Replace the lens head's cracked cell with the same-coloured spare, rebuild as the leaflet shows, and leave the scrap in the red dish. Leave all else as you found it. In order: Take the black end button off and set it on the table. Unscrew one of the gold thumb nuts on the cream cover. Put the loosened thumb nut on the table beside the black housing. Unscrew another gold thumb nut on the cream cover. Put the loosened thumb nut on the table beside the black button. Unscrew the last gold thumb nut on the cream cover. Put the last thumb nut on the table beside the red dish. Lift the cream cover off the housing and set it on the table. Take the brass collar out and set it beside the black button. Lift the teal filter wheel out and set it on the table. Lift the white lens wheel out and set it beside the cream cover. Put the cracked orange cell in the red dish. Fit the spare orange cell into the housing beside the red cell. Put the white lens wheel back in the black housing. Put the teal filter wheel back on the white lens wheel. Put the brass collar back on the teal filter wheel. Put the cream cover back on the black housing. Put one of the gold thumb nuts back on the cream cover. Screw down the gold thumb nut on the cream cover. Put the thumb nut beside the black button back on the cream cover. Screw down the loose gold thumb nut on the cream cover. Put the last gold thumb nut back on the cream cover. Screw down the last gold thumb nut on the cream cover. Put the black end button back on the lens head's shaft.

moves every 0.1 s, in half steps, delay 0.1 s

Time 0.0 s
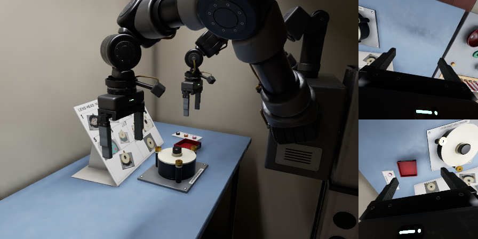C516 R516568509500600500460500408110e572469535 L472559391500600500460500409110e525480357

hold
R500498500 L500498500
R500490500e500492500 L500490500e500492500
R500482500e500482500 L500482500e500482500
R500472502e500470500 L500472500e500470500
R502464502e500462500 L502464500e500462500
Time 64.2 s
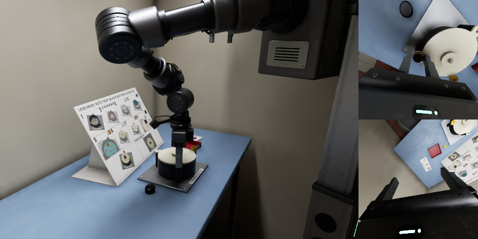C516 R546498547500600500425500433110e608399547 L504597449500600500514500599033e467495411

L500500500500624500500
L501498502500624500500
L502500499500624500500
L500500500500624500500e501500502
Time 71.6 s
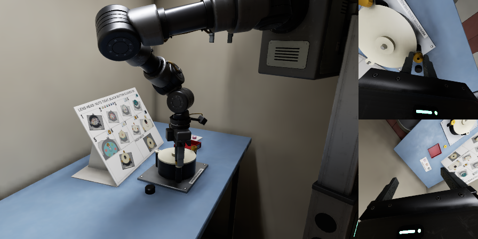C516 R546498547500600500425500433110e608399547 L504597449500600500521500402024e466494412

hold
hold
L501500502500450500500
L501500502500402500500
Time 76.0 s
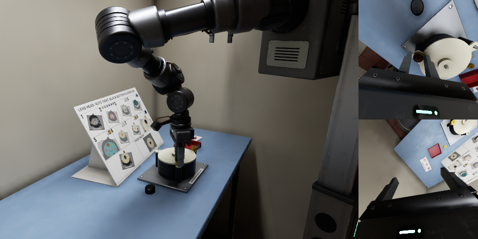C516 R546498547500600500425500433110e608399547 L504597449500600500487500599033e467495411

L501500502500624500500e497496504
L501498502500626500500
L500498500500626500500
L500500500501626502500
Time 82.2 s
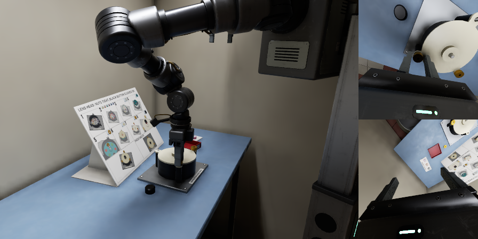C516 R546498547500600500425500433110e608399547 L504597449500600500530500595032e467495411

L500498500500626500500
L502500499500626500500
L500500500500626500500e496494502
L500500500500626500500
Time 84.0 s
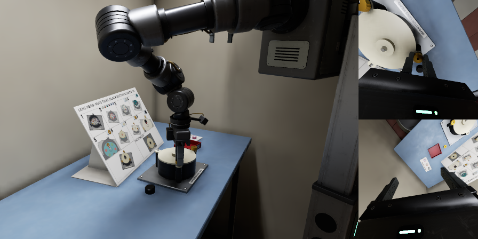C516 R546498547500600500425500433110e608399547 L505597449500600500519500402023e466494412

L500500500500402500500
L500500500500376500500
L500500500500374500500e500500500
L500500500500374500500
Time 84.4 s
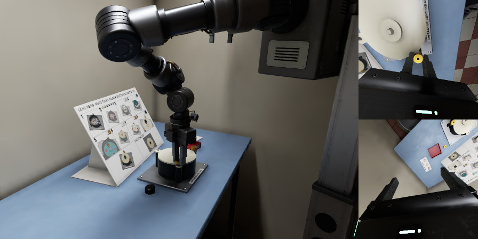C516 R546498547500600500425500433110e608399547 L504596449500600500574500432023e466494412

L500500500500374500500
L500500500500374500500e499500498
L502500499500372500500
L502500499500372500500
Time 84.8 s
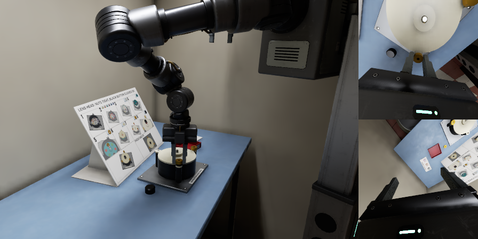C516 R546498547500600500425500433110e608399548 L504596449500600500597500525023e466494412

L502500499500374500500e499500498
L502500499500374500500
L503500501500374500500
L503500501500374500500
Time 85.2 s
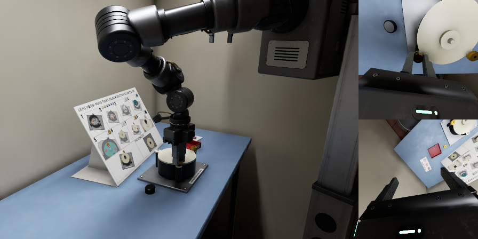C516 R546498547500600500425500433110e608399548 L504596449500600500544500590023e467495411

L503500501502374499500e502500499
L503500501502376499500
L503500501500374500500
L504500503500374500500
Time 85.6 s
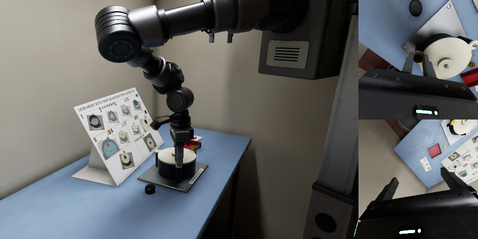C516 R546498547500600500425500433110e608399547 L504596449500600500470500595023e467495411

L504500503502372499500e500498504
L504500503502372499500
L504500503502374499500
L502500504502376499500
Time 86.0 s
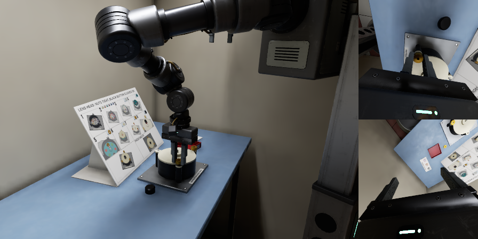C516 R546498547500600500425500433110e608399547 L504596449500600500407500537023e467495411

L502498504502374499500
L501500502502374499500e502500499
L501498502500382500500
L501496502500422500500
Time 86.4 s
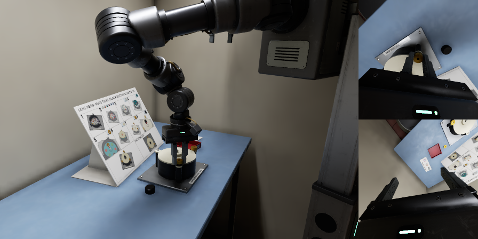C516 R546498547500600500425500433110e608399547 L504596449500600500412500453023e467495410

L501492502
hold
hold
L501498502500500500500
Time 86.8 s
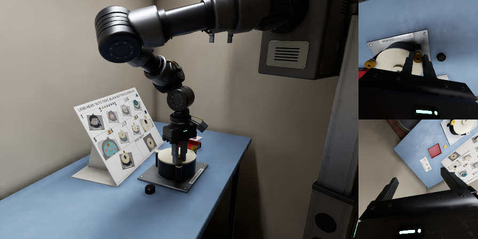C516 R546498547500600500425500433110e608399547 L504595449500600500425500433023e467495410

hold
hold
hold
hold
L499484498500502500500
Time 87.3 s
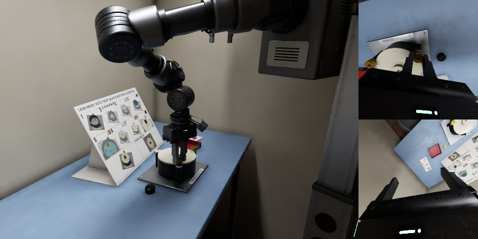C516 R546498547500600500425500433110e608399547 L505595449500600500426500433023e467495411

L498472496500510500500
L492474486500536500500
L489490472500564500500
L484514461500590500500
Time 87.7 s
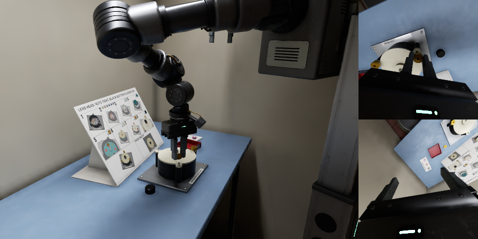C516 R546498547500600500425500433110e608399547 L503591447500600500412500452023e467492406

L480534454500604500500e516500441
L478544451500612500500e518502445
L477544449501616502500e520500448
L478544451501616502500
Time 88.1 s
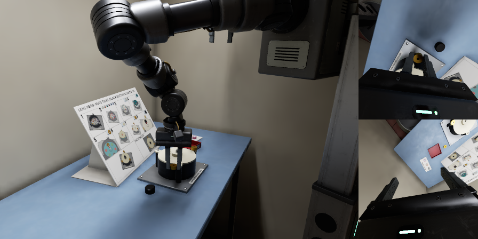C516 R546498547500600500425500433110e608399548 L499598438500600500401500515023e470492397

L479544452501614502500
L481544453500612500500
L480544454500608500500
L485546465500582500500
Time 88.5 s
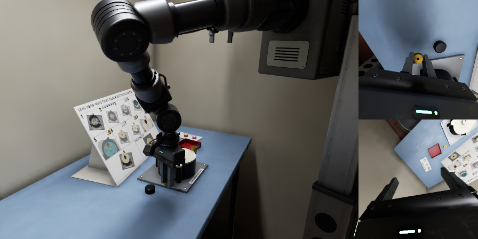C516 R546498547500600500425500433110e608399548 L495607429500600500441500581023e473493389

L491546480501550502500
L498538492501524502500
L499524498
L500512500
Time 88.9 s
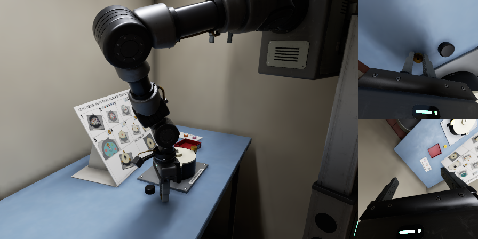C516 R546498547500600500425500433110e608399547 L493616425500600500470500595023e474496389

L501504502500500500512
hold
hold
hold
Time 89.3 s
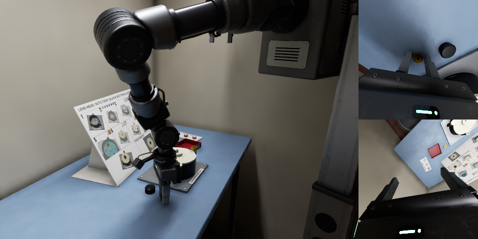C516 R546498547500600500425500433110e608399547 L493617425500600501470499595035e474497389

hold
hold
L502480499
L502460499500502500500
L504434507500516500500
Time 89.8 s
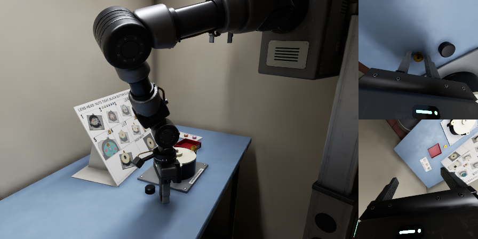C516 R546498547500600500425500433110e608399547 L494614425500600500470500595035e474497389

L508418519500534500500
L516418537500566500500
L521430552498596501500
L527450563498616501500e473500560
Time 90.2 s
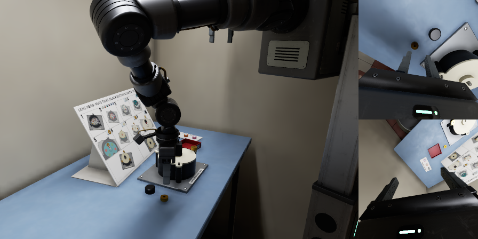C516 R546498547500600500425500433110e608399547 L496599430500600501502499600035e475490385

L528470564498620501500e468506574
L528484564498624501500e470514587
L528488564498624501500e472514590
L528490564500624500500e480514593
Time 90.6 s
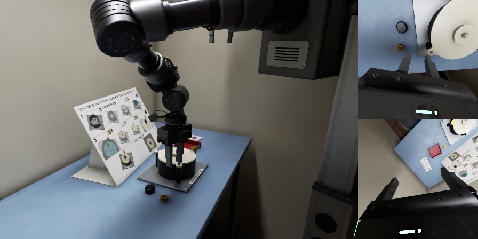C516 R546498547500600500425500433110e608399547 L501593442499600500575500566035e469491398

L530490563499622498500e483512594
L530492563500620500500e490514594
L528492564500620500500e493510597
L528492564500620500500e496504598
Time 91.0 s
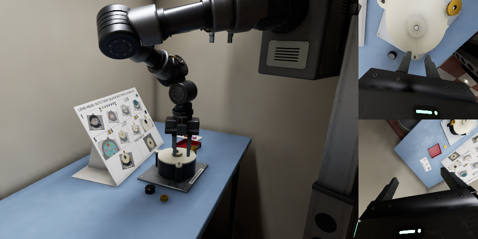C516 R546498547500600500425500433110e608399547 L508591457500600501597500476035e465494421

L527492563498622501500e499506594
L527490563498622501500e504506591
L530490563500622500500e510502590
L531490565500622500500e512498589
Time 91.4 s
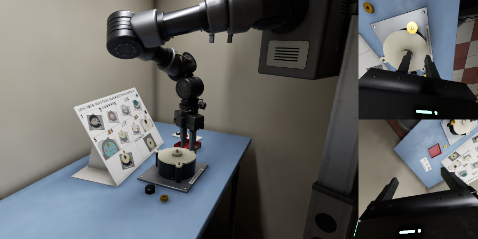C516 R546498547500600500425500433110e608399547 L513589470500600500546500411035e466495440

L529492562500618500500e515496583
L523494551500598500500
L516496539500574500500
L509496520500542500500
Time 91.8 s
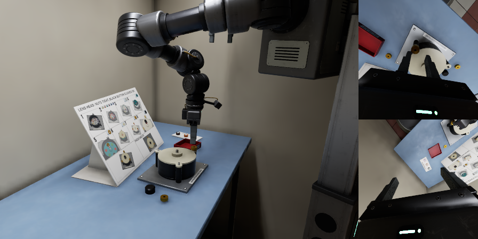C516 R546498547500600500425500433110e608399547 L517588479500600500483500401035e468494452

hold
hold
hold
hold
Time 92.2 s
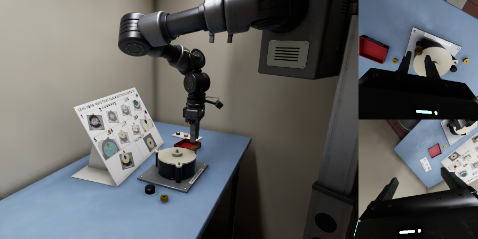C516 R546498547500600500425500433110e608399548 L518588481500600500471500404035e469494455

hold
L502522499500506500500
L501544497500512500500
L500550496500510500500
L499540498
